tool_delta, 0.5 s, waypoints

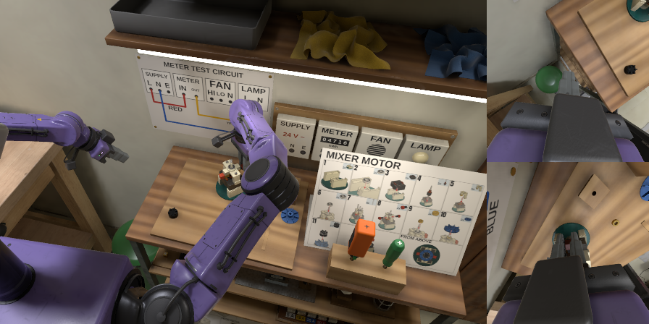R 10 849 752, 0 100 0, 51 0 -86, 13. L -372 820 755, 45 84 29, 53 0 -85, 0. Base. Camera 947, 0 74 67, 100 0 0

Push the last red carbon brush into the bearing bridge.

R490499500500500500487 L500500500 B500500500
